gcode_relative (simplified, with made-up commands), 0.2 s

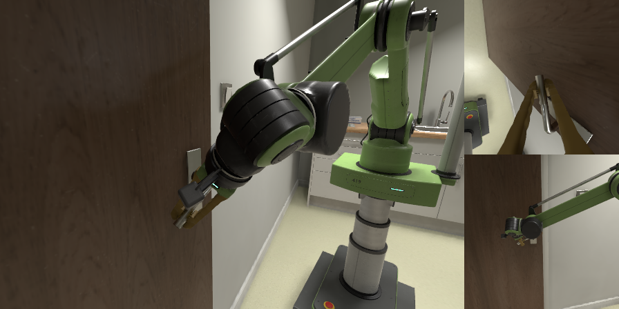R 938 -262 974, -8 -67 -74, 38 -71 60, 11. Camera 1185 33 1195, -77 -58 -26, -60 80 1

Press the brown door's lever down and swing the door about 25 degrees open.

G91 G1 X8.7 Y39.9 Z11.6 A0.0 B-7.6 C-3.4 S0.4
